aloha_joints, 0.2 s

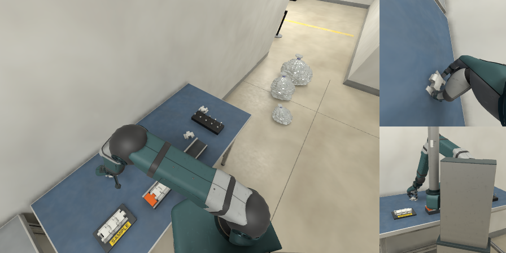R joints -56 61 93 -16 -32, 421 519 880, 35 -6 -93, 16 99 0, 28, tips 15 17 124, 15 76 125, 6 43 74. Torso joints 768. Base. Camera 13 159 1713, 60 -12 -79, -19 -98 0
[-0.971, 1.068, 1.622, -0.275, -0.567, 0.29, 0.015, 0.017, 0.124, 0.015, 0.076, 0.125, 0.006, 0.043, 0.074, 0.768, 0.000, 0.000, 0.000]

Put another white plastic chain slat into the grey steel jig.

[-0.971, 1.068, 1.622, -0.276, -0.567, 0.24, 0.015, 0.019, 0.124, 0.015, 0.072, 0.125, 0.006, 0.043, 0.074, 0.768, 0.000, 0.000, 0.000]
